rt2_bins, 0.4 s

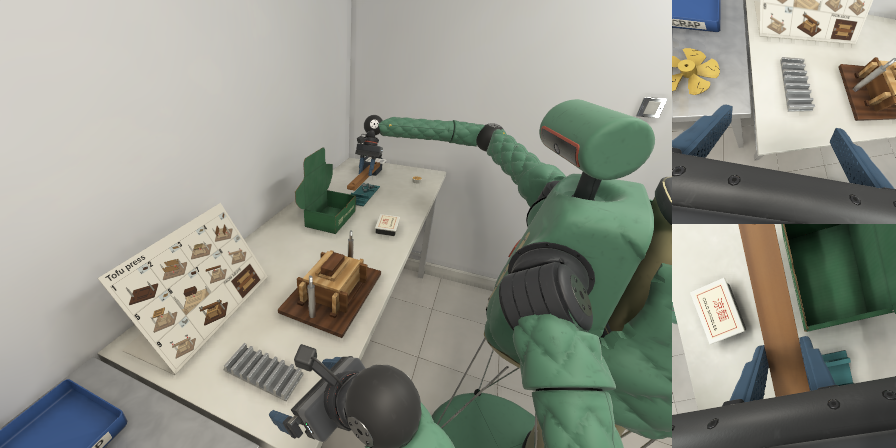R 821 -389 199, -6 38 -92, 99 15 0, 35. L 376 611 233, 73 -16 -67, -15 -99 8, 110. Base. Camera 139 871 753, 48 -72 -50, -83 -55 0

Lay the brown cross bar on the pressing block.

0 103 200 139 128 128 128 196 128 128 128 128 128 128 0 128 128 128
